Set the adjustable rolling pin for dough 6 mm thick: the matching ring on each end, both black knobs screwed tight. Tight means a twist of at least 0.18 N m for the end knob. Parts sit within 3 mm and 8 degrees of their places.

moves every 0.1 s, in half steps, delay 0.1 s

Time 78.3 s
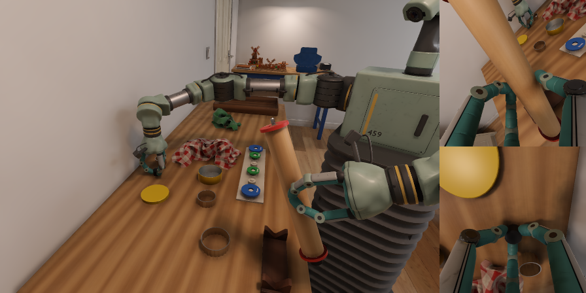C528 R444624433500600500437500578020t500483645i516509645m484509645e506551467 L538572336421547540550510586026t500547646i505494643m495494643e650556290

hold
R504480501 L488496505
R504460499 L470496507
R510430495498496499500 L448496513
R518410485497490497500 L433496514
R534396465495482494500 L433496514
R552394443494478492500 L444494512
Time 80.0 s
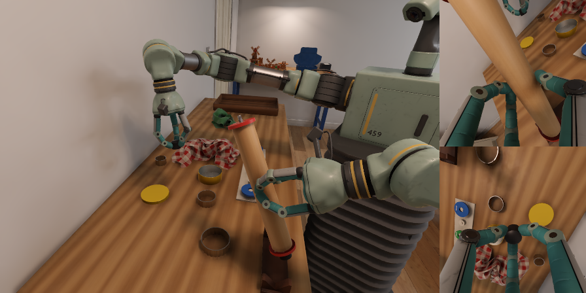C528 R471577401516598486411520541020t500483645i516509645m484509645e506532464 L522572339421547540550510586026t500547646i505494643m495494643e636555296

R574406419482464492500
R574406419479464493500
R575406417478466495500
R575406417480468496500
R575406417480470496500
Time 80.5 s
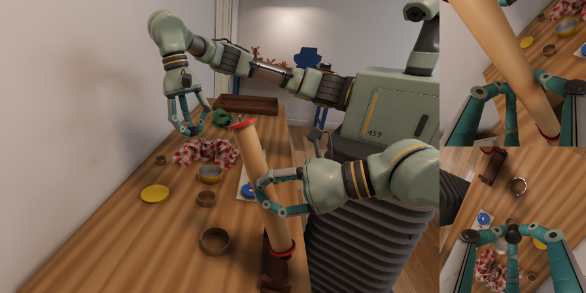C528 R484560386524595479405528517020t500483645i516509645m484509645e507524455 L522572339421547540550510586026t500547646i505494643m495494643e636555296

R574406419482472496500
R572410420482474496500
R569412423484478497500
R561424433486482498500
R550440449490488499500
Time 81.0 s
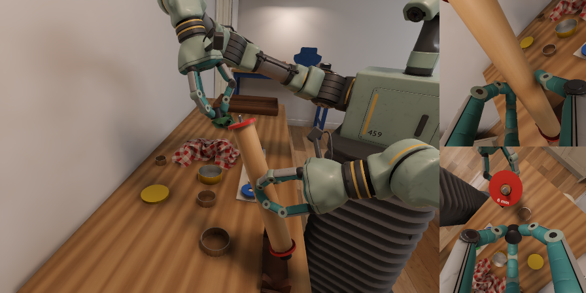C528 R498542369532591472405531493020t500483645i516509645m484509645e509515442 L522572339421547540550510586026t500547646i505494643m495494643e636555296

R533462469
hold
R509492497498498499500
hold
hold
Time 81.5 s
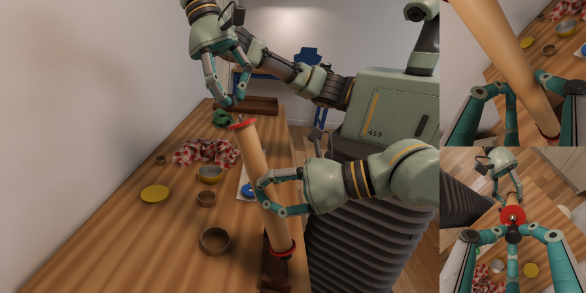C528 R506532360534589470406531485020t500483645i516509645m484509645e511512436 L522572339421547540550510586026t500547646i505494643m495494643e636555296

Rm530485479
hold
hold
L506494502
R504498501
hold
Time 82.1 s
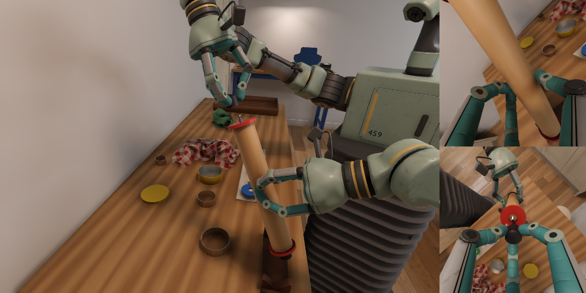C528 R506532360535589470406531484020t500483645i516509645m485509645e511512436 L523572339421547540550510586026t500547646i505494643m495494643e636555296

hold
R515506492
R524512483
R528518479
R523518482
R516518488
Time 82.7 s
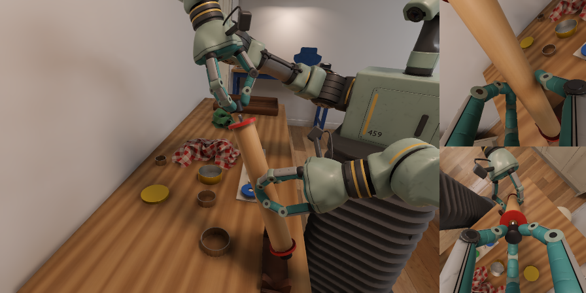C528 R508534358535589470406531484020t500483645i516509645m485509645e511513435 L523572339421547540550510586026t500547646i505494643m495494643e636555296

R513514494
R512514495
R509514497
R509514497
Rt500521489i471484480m529484479
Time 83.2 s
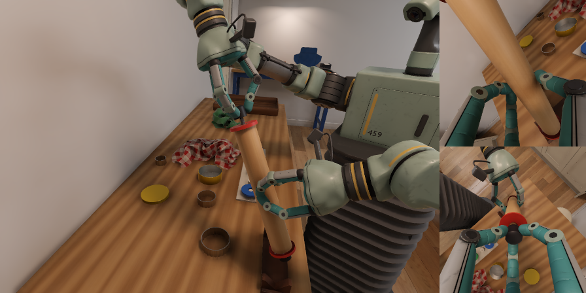C528 R510537356535589469406531484020t500483644i516510645m485510645e510515435 L523573338422548540550510586026t500547646i504494643m494494644e636556296

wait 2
R507506498
hold
R504498501
R498484508
R489474515
